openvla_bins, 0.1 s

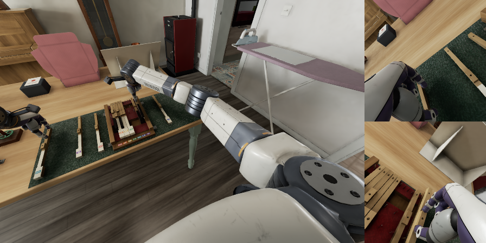R -273 -139 730, -1 68 73, -47 -65 60, 16, tips 15 26 124, 15 68 125, 7 45 62, -10 43 56, -22 42 51. L -620 45 578, -1 68 73, 46 65 -60, 28, tips 15 -17 124, 15 -76 126, 6 -44 74, -10 -40 66, -21 -39 60. Base. Camera 1299, 0 -69 -72

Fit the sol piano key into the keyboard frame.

115 133 125 128 128 128 1 128 128 128 128 128 128 128 128 128 128 128 128 128 128 128 120 137 129 128 128 128 73 128 128 128 128 128 128 128 128 128 128 128 128 128 128 128 128 128 128
